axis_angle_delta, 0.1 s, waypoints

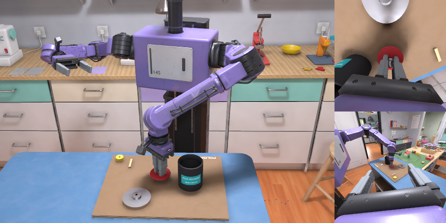R 323 -320 294, 39 91 -12, 91 -37 18, 94. L 518 99 42, 0 0 -100, -48 -88 0, 16. Camera 1386 466 773, -82 -32 -47, -35 94 -3

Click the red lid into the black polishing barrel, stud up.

right position: 0.0 0.1 0.0
left position: 0.0 0.0 4.5; gripper: 0.0
